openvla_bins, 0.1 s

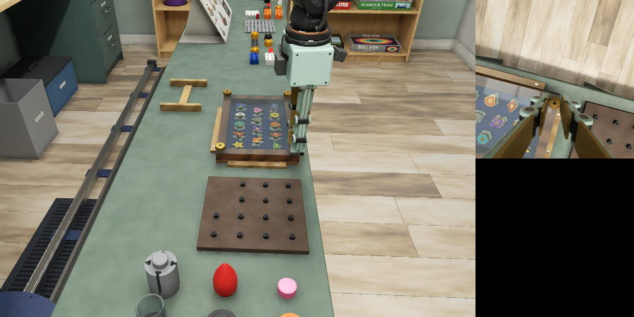R 138 -45 935, 0 80 60, 7 60 -80, 23. Base. Camera 589, 0 -80 -60

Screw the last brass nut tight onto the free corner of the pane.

128 129 129 128 128 128 0 128 128 128
